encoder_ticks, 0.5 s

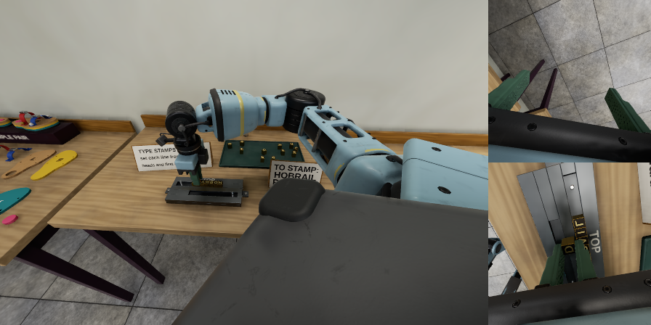R joints 115 51 -89 104 -91 90 19, 505 -261 73, 1 0 -100, 57 -82 0, 17. L joints 149 55 -88 107 -63 112 -122, 419 285 313, 0 0 -100, 0 100 0, 110. Torso joints 408. Base. Head -52 41. Camera 164 -66 462, 46 -59 -66, -79 -61 0
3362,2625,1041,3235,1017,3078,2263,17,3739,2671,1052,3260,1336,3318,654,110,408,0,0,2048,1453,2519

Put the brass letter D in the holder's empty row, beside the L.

3353,2581,1034,3219,1010,3069,2296,0,3732,2674,1049,3263,1333,3312,653,110,412,0,0,2048,1454,2518
